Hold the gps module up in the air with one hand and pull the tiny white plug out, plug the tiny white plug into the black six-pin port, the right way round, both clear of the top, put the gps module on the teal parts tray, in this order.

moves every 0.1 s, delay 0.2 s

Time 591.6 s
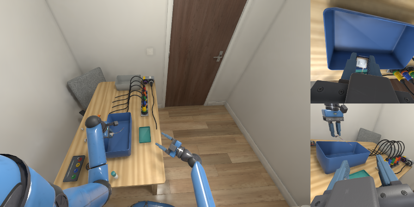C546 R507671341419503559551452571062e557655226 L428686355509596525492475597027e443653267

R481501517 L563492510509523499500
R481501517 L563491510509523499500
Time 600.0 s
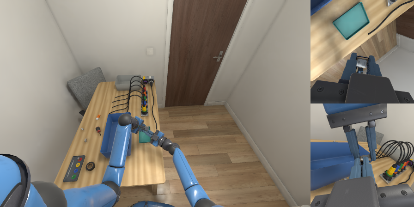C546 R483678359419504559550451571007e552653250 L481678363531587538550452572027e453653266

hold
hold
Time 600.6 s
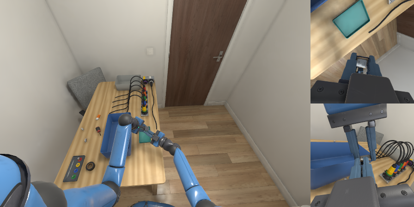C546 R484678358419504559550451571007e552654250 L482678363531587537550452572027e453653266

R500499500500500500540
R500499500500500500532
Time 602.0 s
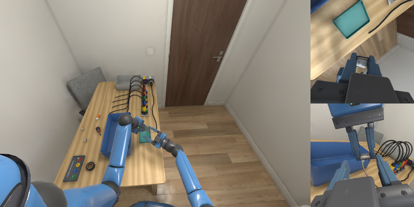C546 R488677355419504559550451571061e554655245 L481678363531587537550452572027e453653266

R517488486 L499500516497515507500
R517488487 L499501520497518508500
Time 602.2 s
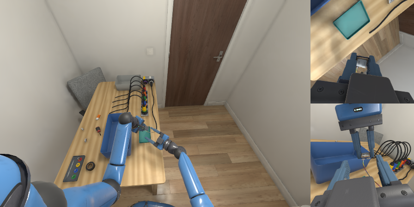C546 R492675352419504559550451572061e555655241 L481679364531589535556454569027e453652269

R518488487 L499501522497521510500
R518487487 L498501523496524512500
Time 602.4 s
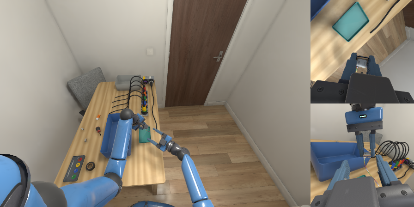C546 R495673349419504559550451571061e556655236 L481679367530590531563457565027e454650276

R517486487 L498501524496526513500
R516487488 L498502524496527513500
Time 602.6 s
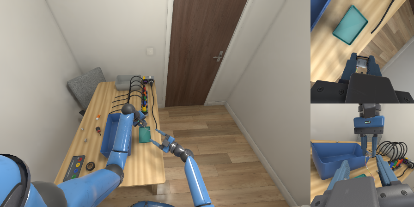C546 R500670345419504559550451572061e557656232 L481679373527594522578465552027e455647284

R514488490 L497504522496527513500
R512490492 L497506519496526512500
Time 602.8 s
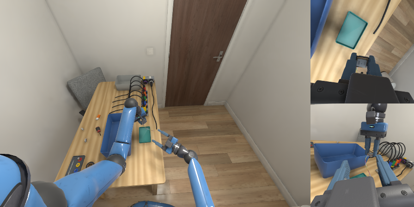C546 R503667342419504559550451571061e557656228 L480680378521597514590475536027e457642293

R509493493 L497506515496524512500
R506494495 L497505510497518509500
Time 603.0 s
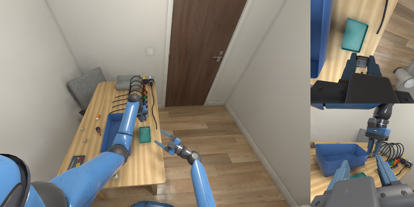C546 R507664340419504559550451571061e557655226 L480681383514599507597485517027e459636301

R504496497 L498503507498512506500
R502498498 L499501503500506503500
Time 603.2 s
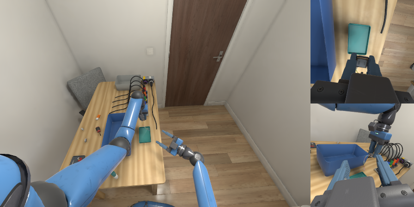C546 R509663339419504559550451571061e557655224 L479682386508600503600492503027e461630307

L500500501500502501500
hold
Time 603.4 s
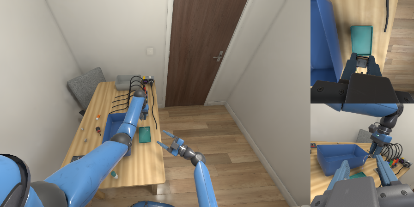C546 R510662338419504559550451572061e557655223 L479683388501600500599499489027e463627310

L500499500
hold
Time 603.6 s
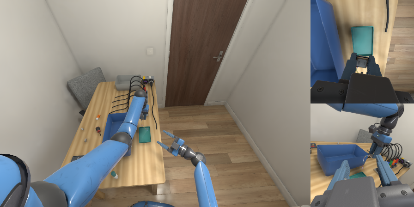C546 R510662338419504559550451571061e557655223 L479683389500600500599500487027e463627310

R500501500 L500501500
R500505500e500506500 L500505500e500507499
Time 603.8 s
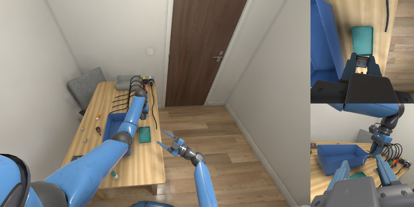C546 R510662338419504559550451571061e557655223 L479683389500600500599500487027e463627311

R500512500e500513500 L500512499e500514499
R500518500e500518500 L500518499e500520499
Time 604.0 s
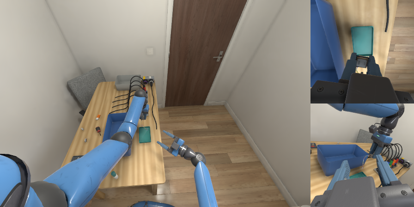C546 R510662338419504559550451571061e557655223 L479684389500600500599500487027e463627311

R500523500e500520500 L500523501e500521499
R500526500e500521501 L500526501e500522500
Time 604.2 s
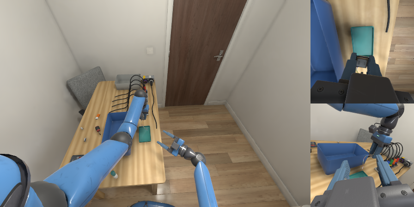C546 R510662338419504559550451571061e557654223 L479684389500600500599500487027e463626311

R500525500e500521501 L500524500e500522499
R500522500e500521500 L500521500e500522499
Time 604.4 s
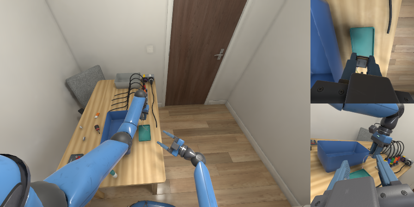C546 R510663338419504559550451571061e557654223 L479685389500600499599500487027e463626311

R500519500e500521500 L500519500e500522499
R500520499e500521500 L500520500e500522499
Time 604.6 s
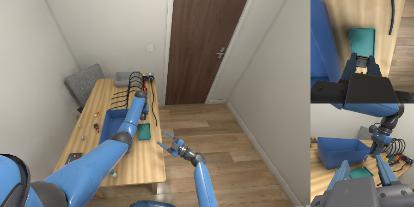C546 R510664338419504559550451572061e557654223 L479685389500600499599500487027e463626310

R500522499e500521500 L500521500e500522499
R500522500e500521500 L500521500e500522499
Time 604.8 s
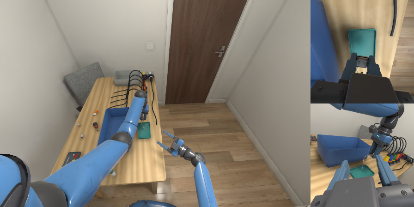C546 R510663338419504559550451571061e557654223 L479685389500600500599500487027e463626311

R500521500e500521500 L500521500e500522499
R500520500e500521500 L500521500e500522499
